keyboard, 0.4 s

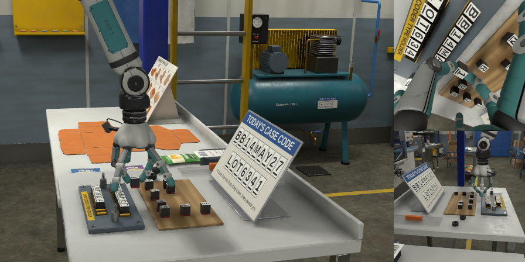R -145 491 1431, 1 100 1, 100 -1 -2, 86, tips 0 -19 146, 111 -36 130, 10 14 146, -69 95 129, -111 -36 130. Base. Camera 563, 1 25 97, 100 -2 0

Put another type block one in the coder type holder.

> a57 f1 s64 q1 x15
